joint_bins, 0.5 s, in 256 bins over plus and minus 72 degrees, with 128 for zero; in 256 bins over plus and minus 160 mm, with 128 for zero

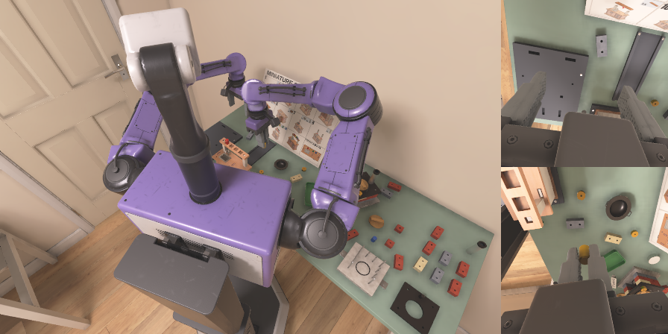R joints 121 9 63 93 -29 -95 32, 444 -2 197, -6 -14 -99, 92 -39 0, 14. L joints 109 15 51 53 -27 -91 28, 653 175 165, 1 0 -100, -42 -91 0, 94. Torso joints 800. Base. Camera -181 -202 865, 58 24 -78, 33 -94 -5

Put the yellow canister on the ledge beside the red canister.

123 96 132 94 139 121 136 0 128 128 128 128 128 128 128 255 129 128 128 128
